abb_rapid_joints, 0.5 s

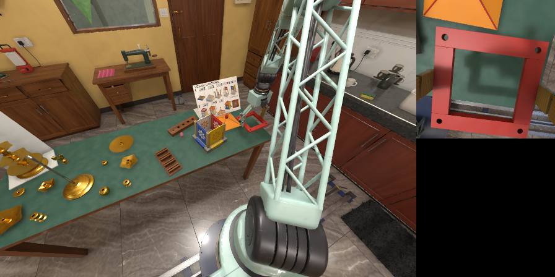R joints 36 41 111 -1 27 143, 611 -433 913, 0 -1 -100, 2 -100 1, 167. Torso joints 158. Camera 52 177 1585, 60 -28 -75, -42 -91 0
MoveAbsJ [36.5,41.1,111.0,-0.8,27.3,142.8], vmax, fine, tool0;
g_MoveTo 167.1;
Set_torso [157.6];

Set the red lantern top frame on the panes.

MoveAbsJ [29.2,34.5,112.8,-0.2,32.9,146.0], vmax, fine, tool0;
g_MoveTo 157.4;
